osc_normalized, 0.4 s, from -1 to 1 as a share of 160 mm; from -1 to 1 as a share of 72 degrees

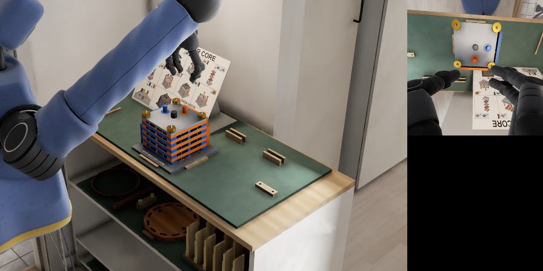R 665 99 298, -1 3 -100, -24 97 3, 60, tips 0 -42 167, 15 40 169, -15 41 169. Camera -184 -1652 1247, 40 75 -52, 89 -46 0

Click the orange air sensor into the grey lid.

done
